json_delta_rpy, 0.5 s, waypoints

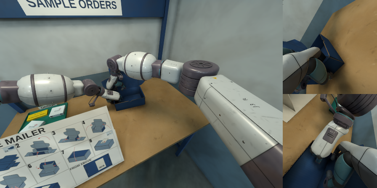R 805 210 98, 32 -33 -89, -20 89 -40, 26, tips 24 26 133, 25 89 135, 8 55 93. L 745 239 28, 33 11 -94, -31 95 0, 4, tips 21 -48 151, 29 -72 153, 6 -72 152. Base. Head 3 40. Camera 221 3 569, 77 4 -64, 5 -100 0

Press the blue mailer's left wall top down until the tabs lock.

{"right": {"position": {"x": 1.2, "y": -4.7, "z": -20.9}, "rotation": {"roll": -3.8, "pitch": -0.6, "yaw": 0.2}, "grip": 0.29, "thumb": {"thumb_x": -0.1, "thumb_y": -0.2, "thumb_z": -0.2}, "index": {"index_x": -2.3, "index_y": 16.9, "index_z": 4.2}, "middle": {"middle_x": -0.1, "middle_y": 0.1, "middle_z": 0.3}}, "left": {"position": {"x": 1.8, "y": 0.0, "z": -1.9}, "rotation": {"roll": -0.1, "pitch": 0.0, "yaw": 0.0}, "grip": 0.00, "thumb": {"thumb_x": 2.2, "thumb_y": -5.1, "thumb_z": -1.4}, "index": {"index_x": 0.3, "index_y": 1.9, "index_z": -0.9}, "middle": {"middle_x": 0.3, "middle_y": 2.9, "middle_z": -1.2}}, "base": {"forward": 0.0, "left": 0.1, "turn_left": 0.0}}
